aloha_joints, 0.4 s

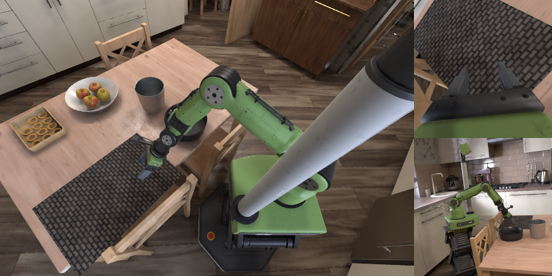R joints -58 63 15 98 -14 -5 147, 116 526 808, -22 57 -79, 97 17 -15, 66. Torso joints 209. Camera -185 323 1524, 54 -7 -84, 0 -100 8
[-1.006, 1.092, 0.258, 1.708, -0.252, -0.090, 2.559, 0.70, 0.209]

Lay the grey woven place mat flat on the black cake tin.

[-0.853, 1.087, 0.298, 1.802, -0.327, 0.010, 2.694, 0.70, 0.209]
